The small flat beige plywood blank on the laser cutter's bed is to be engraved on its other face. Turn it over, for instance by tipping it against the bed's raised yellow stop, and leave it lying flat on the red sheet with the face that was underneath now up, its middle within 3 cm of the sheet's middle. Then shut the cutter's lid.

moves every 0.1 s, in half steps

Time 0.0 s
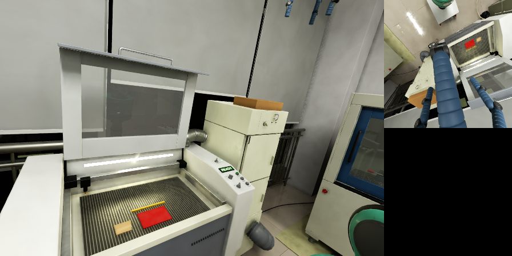C513 R594426425499599512435508424128e605415305

hold
R492510500500496500500
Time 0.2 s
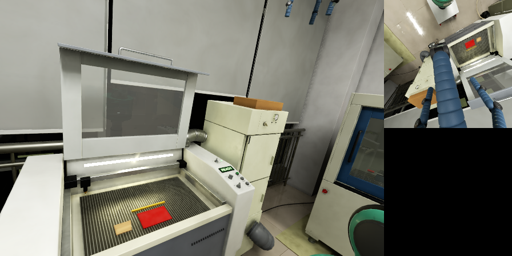C513 R594426425499599512435508424128e605415305

R478528499502492498500
R460552498504486499500
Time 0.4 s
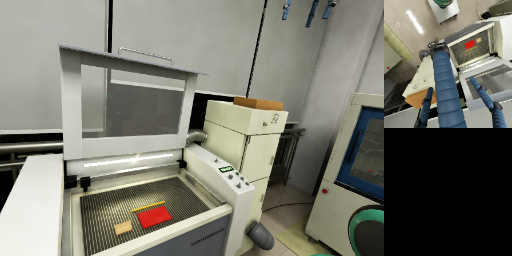C513 R591431425499599513438509422128e606415303

R444570494506480499500
R438580495508476500500
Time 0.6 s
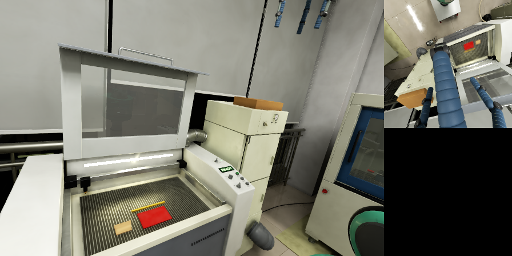C513 R585439424499599515445512417128e607415299

R433588498510474500497
R431590498512474501500
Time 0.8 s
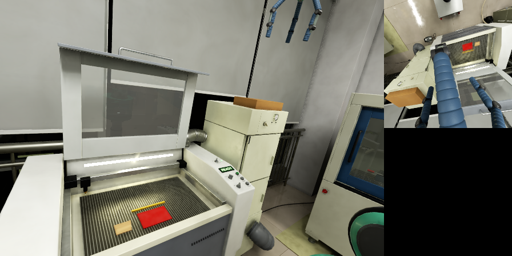C513 R578449424498598518453515413125e609416294

R429590497514474503500
R429588495513472505500
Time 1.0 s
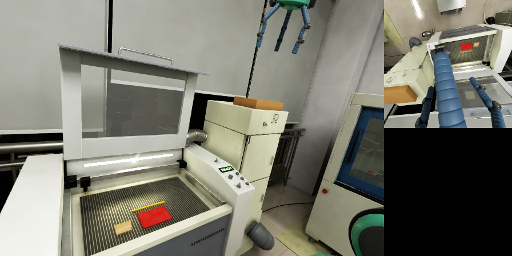C513 R570458424496597523462519410125e612417290

R429588497515472505500
R429588497515474505500
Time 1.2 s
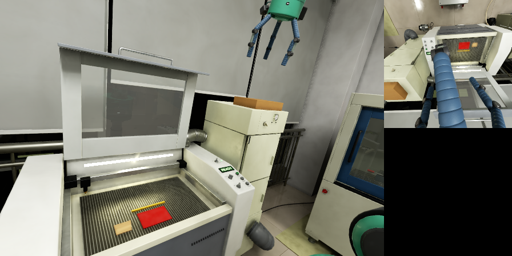C513 R562468424492596527471524407125e614417287

R429588495515474505497
R429590497515472505500
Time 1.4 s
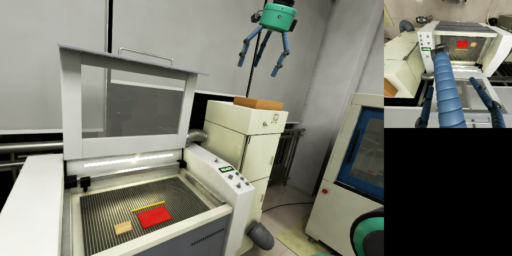C513 R555477423489594531480529406125e617418285

R429590497513472505500
R429590497511474504500
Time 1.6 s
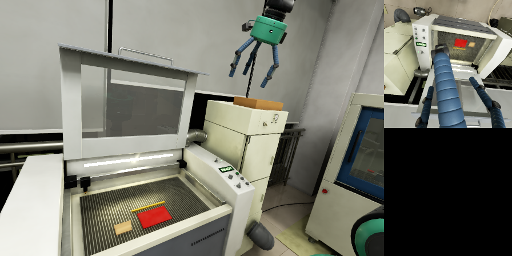C513 R547487423485593534489533406122e619418285

R429590497509474504496
R429588497507474504500
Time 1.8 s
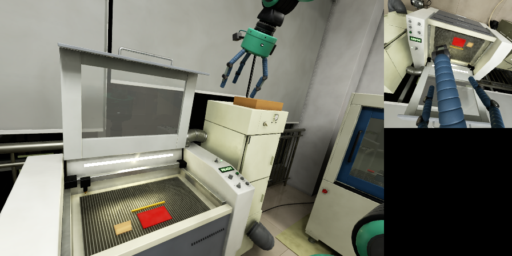C513 R538499422480591536500536407120e620418288

R429588495506474501500
R429590495504474499500
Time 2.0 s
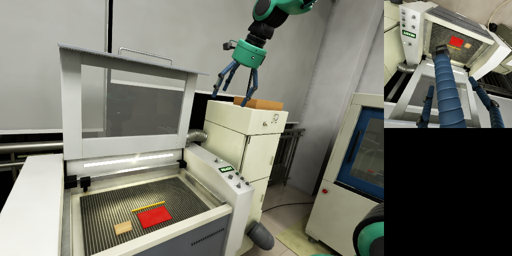C513 R532506422478591535507538408120e619418290

R429592495504472499500
R429590495502474498500
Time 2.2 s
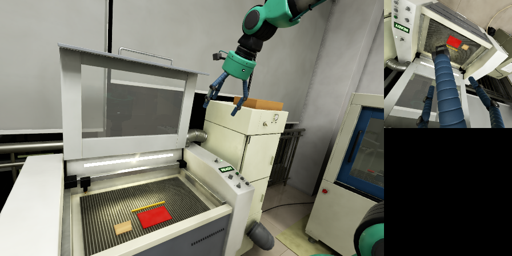C513 R525516421476591534517539409120e617417295

R429590497502474498497
R429590497505474497497
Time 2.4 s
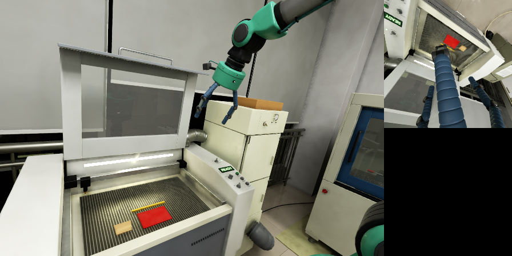C513 R517526421474591533526539412120e613416301

R431592496505474497500
R431590496505474497500
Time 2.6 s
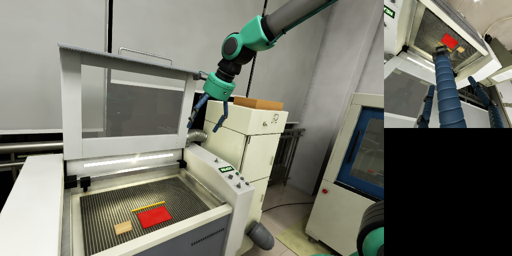C513 R510536420473591532535540415117e609416308

R429590497505474497500
R429592497505474497500
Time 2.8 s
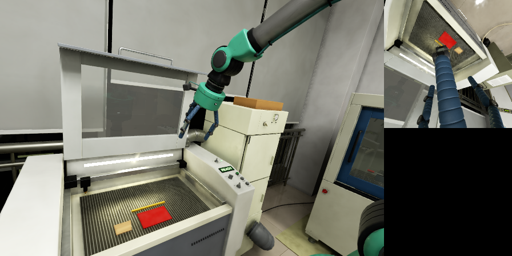C513 R502545420472591531543541420117e603417314

R429590495504474499500
R429592495505476497500
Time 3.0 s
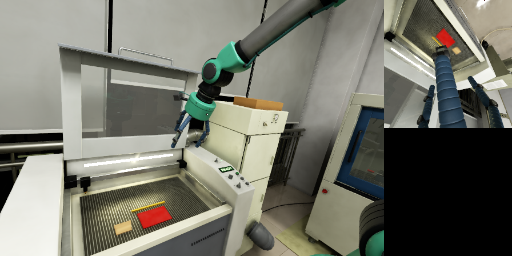C513 R495555419470591529551541424117e596418321

R429592495505476497497
R429588495505474497500
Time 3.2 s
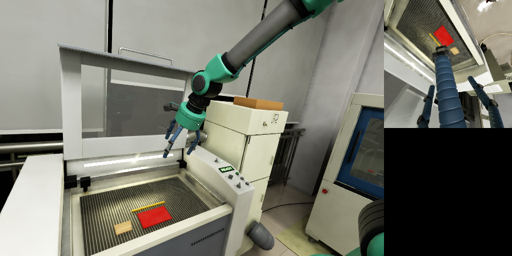C513 R487565418470591528558541430117e587419328

R431590498505474497500e417522562
R429590497505474497500e413528561
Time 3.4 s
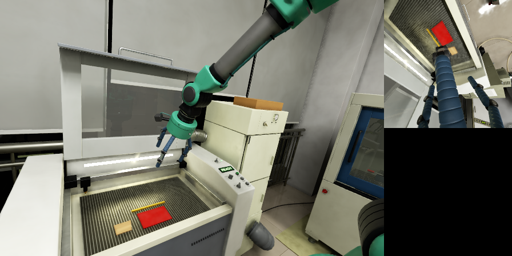C513 R480574418469591527566541437115e579422334

R429590497503476495500e412534559
R431592496504476493500e408542556
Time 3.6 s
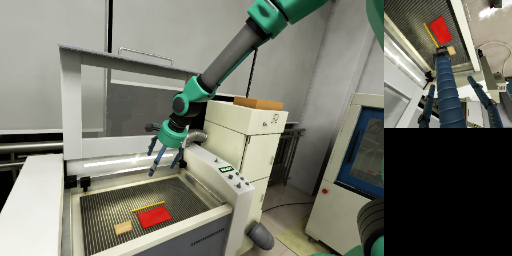C513 R473584418470592525572539443114e569425341

R429592497502474492500e409546554
R431592496502474492500e409552552
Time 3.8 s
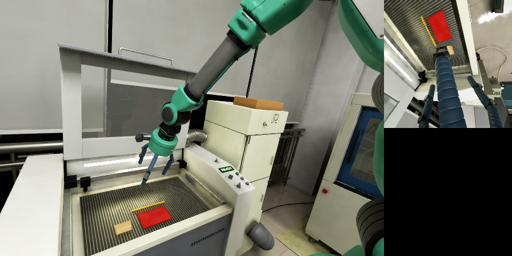C513 R465594417471593523579537451114e559430347

R435594498502476492500e410556548
R437596499500476492500e410562546
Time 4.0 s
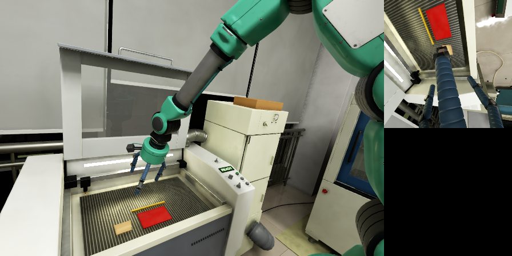C513 R459604417472594521584534458114e550436352

R441600500500474492500e412566547
R448602503500474490500e415570545
